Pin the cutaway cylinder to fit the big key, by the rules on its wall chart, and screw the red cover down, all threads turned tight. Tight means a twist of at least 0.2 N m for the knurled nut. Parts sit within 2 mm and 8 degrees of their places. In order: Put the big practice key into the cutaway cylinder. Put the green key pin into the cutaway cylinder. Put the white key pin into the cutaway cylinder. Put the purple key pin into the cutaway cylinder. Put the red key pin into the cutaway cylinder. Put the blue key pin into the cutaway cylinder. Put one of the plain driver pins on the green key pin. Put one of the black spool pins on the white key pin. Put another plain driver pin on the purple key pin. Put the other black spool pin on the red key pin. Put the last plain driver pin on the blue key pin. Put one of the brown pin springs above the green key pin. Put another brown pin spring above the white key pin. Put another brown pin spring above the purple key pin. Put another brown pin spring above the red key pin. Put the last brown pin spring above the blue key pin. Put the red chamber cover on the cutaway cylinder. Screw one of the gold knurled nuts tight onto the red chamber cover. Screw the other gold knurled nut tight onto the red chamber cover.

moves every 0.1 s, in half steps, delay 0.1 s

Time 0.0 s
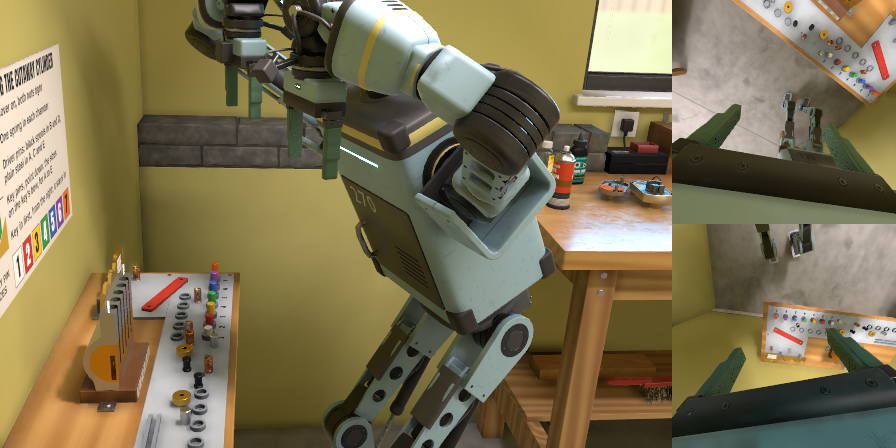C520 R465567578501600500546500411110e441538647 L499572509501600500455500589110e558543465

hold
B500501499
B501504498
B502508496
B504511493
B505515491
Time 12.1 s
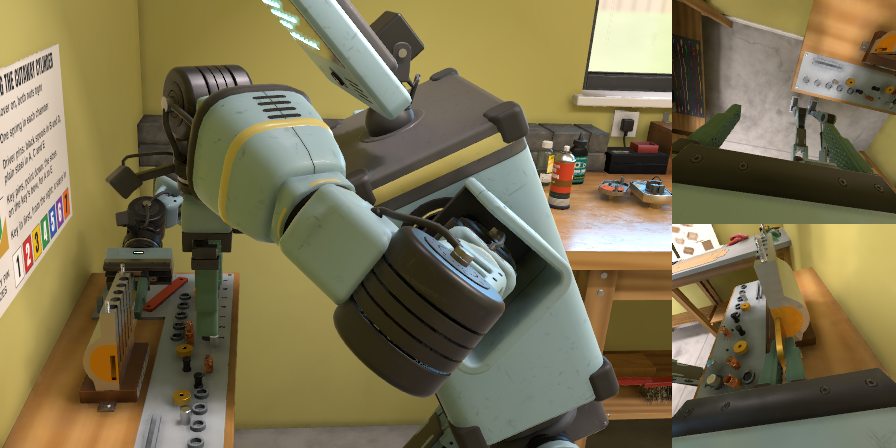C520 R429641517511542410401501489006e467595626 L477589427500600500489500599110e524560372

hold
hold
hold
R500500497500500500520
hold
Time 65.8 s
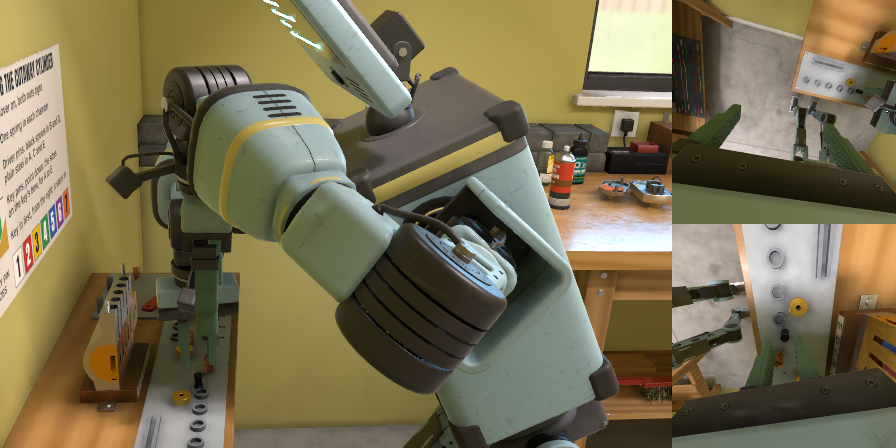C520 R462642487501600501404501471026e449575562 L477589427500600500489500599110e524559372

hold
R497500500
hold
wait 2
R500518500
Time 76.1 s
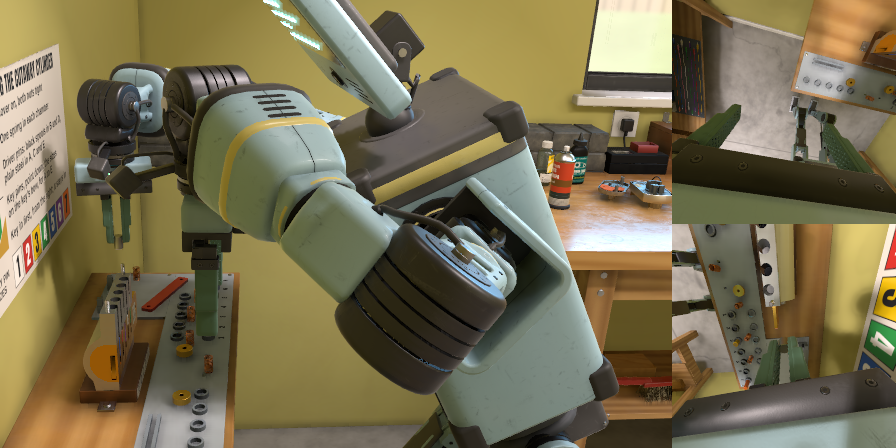C520 R425609516501600501404501471012e452562584 L477589427500600499489501599110e524559372

R523494400
R523502400e501492408
R523510397e507496407
R520522410
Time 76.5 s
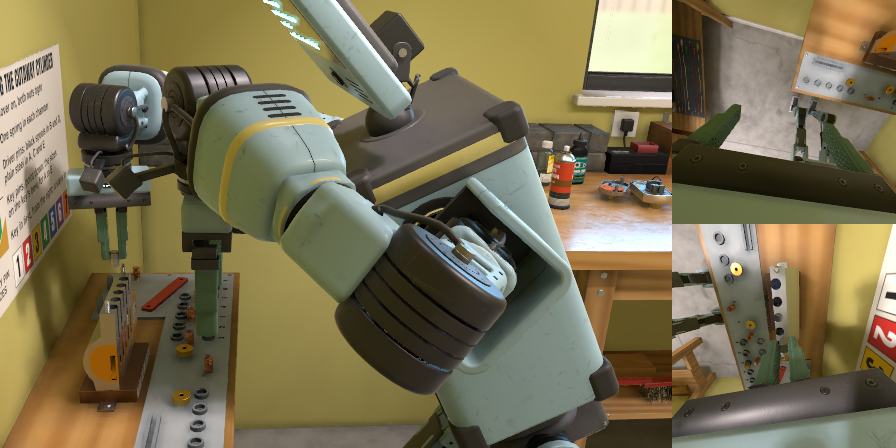C520 R430608494501600501404502471012e452561564 L477589427500600499489501599110e524559372

R514534436
R508534465
R501514486
R500502497
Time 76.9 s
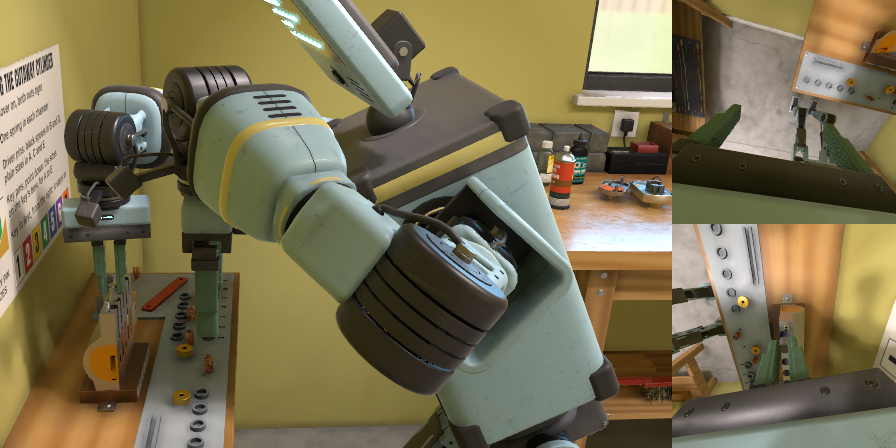C520 R433614482501600500404501471012e453564555 L477589427500600500489500599110e524559372

hold
hold
R500508500
R502514501
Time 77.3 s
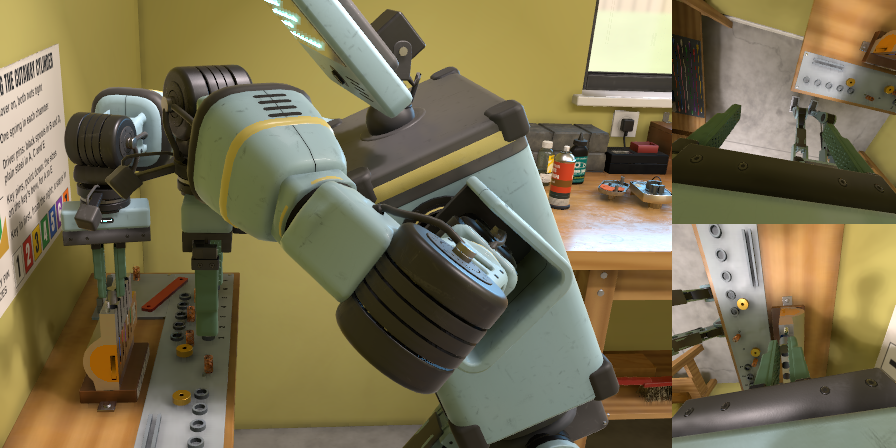C520 R433615482501600500404501471012e453564556 L477589427500600500489500599110e524559372

R502520501
R500520500
hold
R500502500
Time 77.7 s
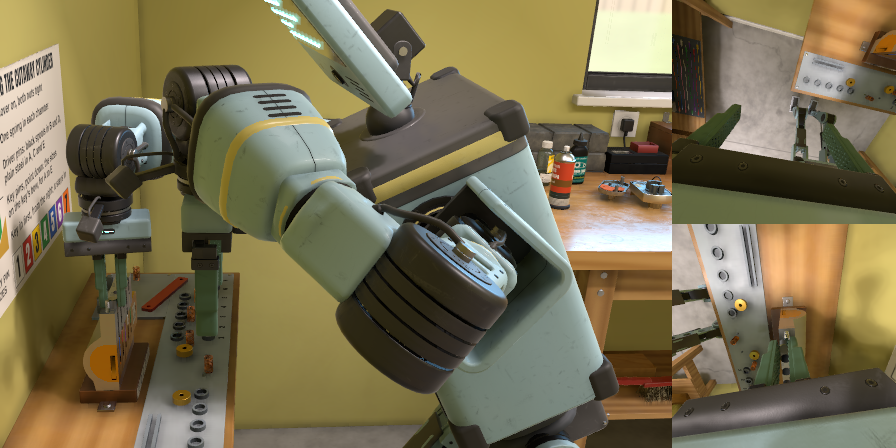C520 R433618482501600500404501471012e452566556 L477589427500600500489500599110e524559372

R500500500
hold
R500500500500500500514
hold
hold
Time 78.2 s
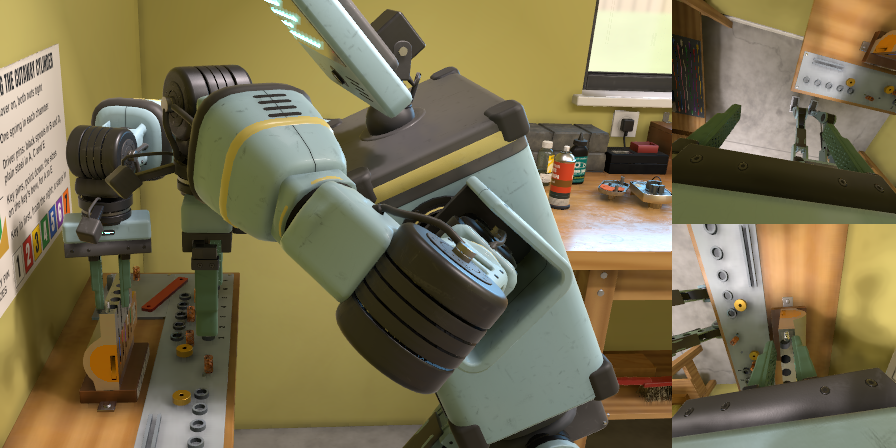C520 R433618482501600500404501471026e452566556 L477589427500600500489500599110e524559372

hold
R500498503
R505482512
R514470524
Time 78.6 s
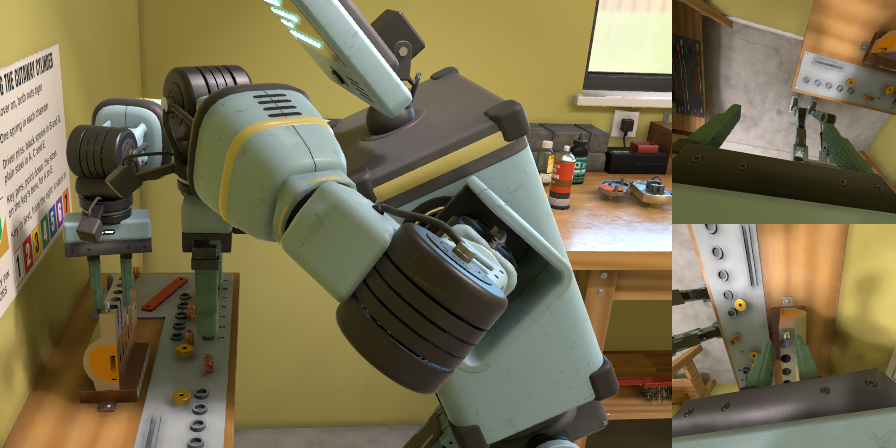C520 R433617483501600500404501471026e452565557 L477589427500600500489500599110e524559372

R529480550
R540502574
R544524585
R543538583
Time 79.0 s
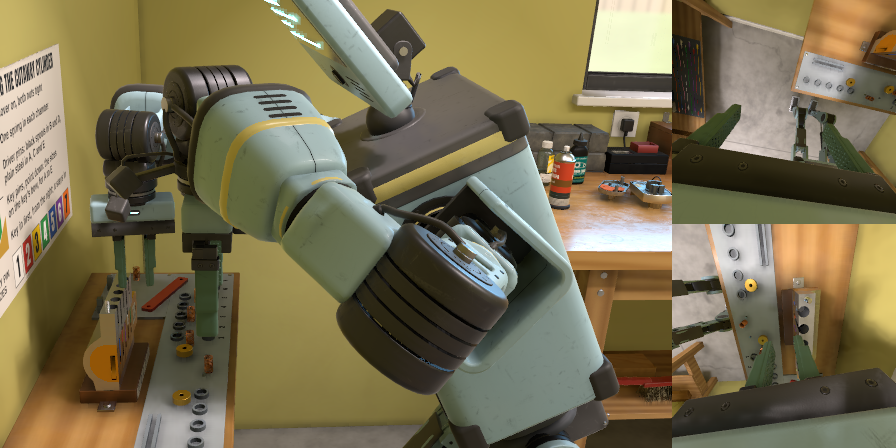C520 R441616497500600500404500471026e451564573 L477589427500600500489500599110e524559372

R541552578e501518581
R540560574
R536570566
R531576554
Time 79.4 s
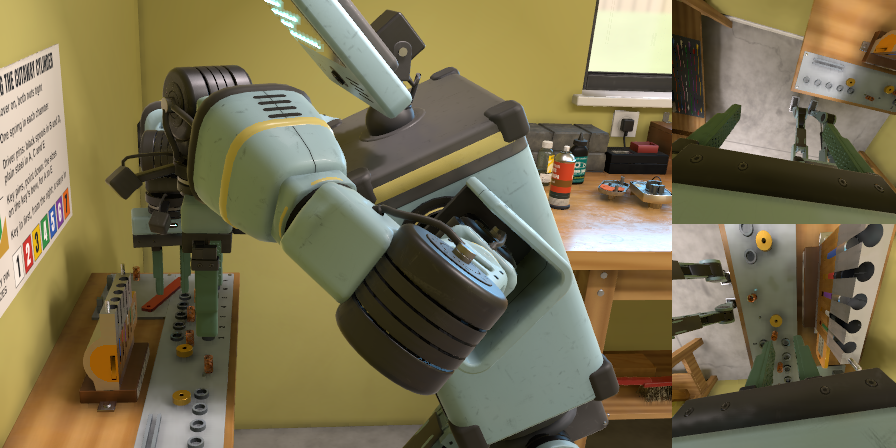C520 R449629513500600500404500471026e451569590 L477589427500600500489500599110e524559372

R520574535
R509562518501500498500
R502536507
R502512501
